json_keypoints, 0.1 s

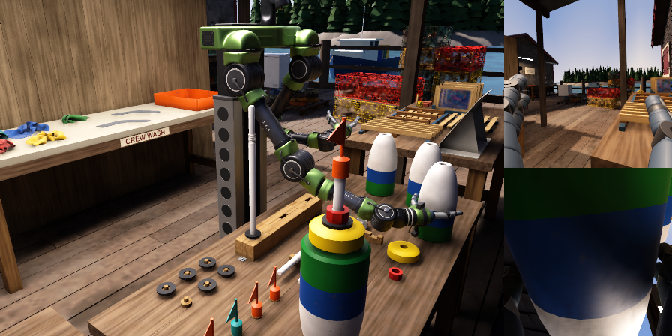R 734 55 124, 21 98 0, -98 21 0, 126, tips 0 -80 143, 12 79 144, -12 78 144. L 178 441 311, -39 84 38, 88 46 -12, 126, tips 0 75 145, 12 -74 147, -12 -74 147. Base. Camera 990 -1334 726, -58 74 -34, 79 62 -1
{"right": {"points": [708.5, -61.8, 123.5, 805.5, 39.8, 123.9, 662.8, 71.0, 124.1], "thumb": [0.0, -79.9, 142.7], "index": [11.5, 78.5, 143.8], "middle": [-11.5, 78.2, 144.4]}, "left": {"points": [225.3, 340.5, 265.5, 242.6, 475.0, 302.2, 114.4, 407.2, 320.1], "thumb": [0.0, 75.1, 145.4], "index": [11.5, -74.1, 146.5], "middle": [-11.5, -74.1, 146.5]}, "base": [0.0, 0.0, 0.000]}

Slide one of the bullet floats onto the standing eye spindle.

{"right": {"points": [711.5, -50.6, 117.8, 808.6, 50.9, 117.8, 665.9, 82.3, 118.0], "thumb": [0.0, -75.9, 144.7], "index": [11.5, 74.5, 145.8], "middle": [-11.5, 73.2, 146.4]}, "left": {"points": [225.2, 340.5, 265.3, 242.4, 475.0, 302.2, 114.3, 407.1, 320.1]}, "base": [-0.1, -0.1, 0.000]}
